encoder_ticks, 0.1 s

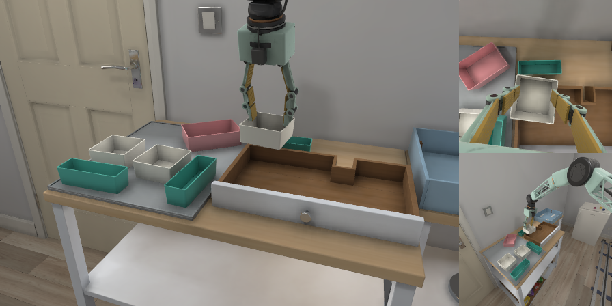R joints 12 58 64 2 46 -7, 1075 -219 162, 21 -2 -98, -11 -99 -1, 94. Torso joints 186. Base. Camera 147 -441 493, 85 31 -43, 34 -94 -1
2189,2705,2778,2074,2572,1967,94,186,0,0,2048

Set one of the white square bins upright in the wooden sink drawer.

2223,2712,2761,2078,2583,1918,94,186,0,0,2048
